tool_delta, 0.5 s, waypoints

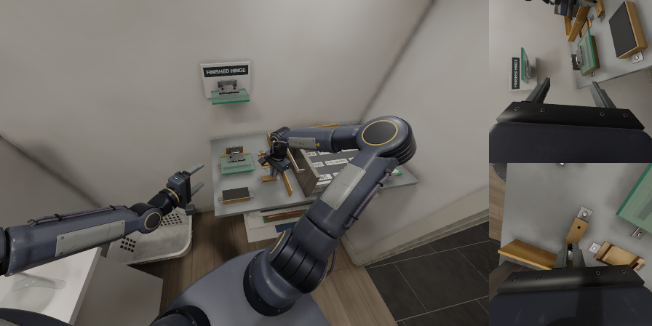R 141 619 486, 0 100 0, -64 0 77, 8. L -166 482 372, 45 28 85, -14 96 -25, 80. Base. Head -29 48. Camera 655, 0 74 67, 100 0 0

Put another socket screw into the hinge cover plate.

R504511462499499489492 L500500500 B500500500
